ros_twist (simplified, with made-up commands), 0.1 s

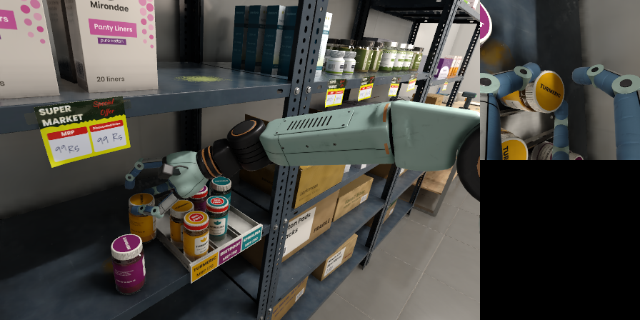R 594 280 996, 52 69 -50, 84 -32 44, 46, tips 0 -33 147, 21 12 144, -29 19 147. Base. Camera 104 416 1295, 72 -57 -40, -59 -80 8

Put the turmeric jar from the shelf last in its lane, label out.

twist: {linear: {x: 0.039, y: -0.040, z: 0.050}, angular: {x: -0.08, y: 0.04, z: -0.71}}
gripper: {position: 0.031}
thumb: {thumb_x: 0.000, thumb_y: 0.000, thumb_z: 0.000}
index: {index_x: 0.000, index_y: 0.000, index_z: 0.000}
middle: {middle_x: 0.000, middle_y: 0.000, middle_z: 0.000}
cmd_vel: {linear: {x: 0.000, y: 0.000}, angular: {z: 0.00}}
